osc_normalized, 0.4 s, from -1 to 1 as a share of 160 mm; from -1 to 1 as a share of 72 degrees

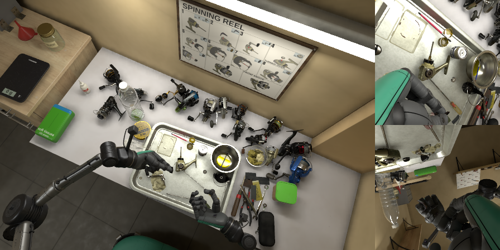R 505 -87 182, 68 61 41, -40 77 -50, 10, tips 17 29 107, 18 65 107, 6 44 74, -10 40 66, -22 39 59. L 537 42 168, -11 -96 -26, -51 -17 84, 0, tips 16 -40 124, 16 -53 126, 6 -44 67, -10 -42 60, -21 -40 55. Base. Camera 399 -78 1039, 34 12 -93, 35 -94 0

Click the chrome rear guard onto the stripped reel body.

[-0.076, 0.360, -0.047, 0.004, -0.007, -0.001, 0.79, 0.000, 0.000, 0.000, 0.001, -0.007, 0.000, 0.000, 0.000, 0.000, 0.000, 0.000, 0.000, 0.000, 0.000, 0.000, -0.036, -0.025, 0.066, -0.200, 0.036, 0.084, 1.00, 0.000, 0.000, 0.000, 0.000, 0.000, 0.000, 0.000, 0.000, 0.000, 0.000, 0.000, 0.000, 0.000, 0.000, 0.000, 0.000, 0.000, 0.000]
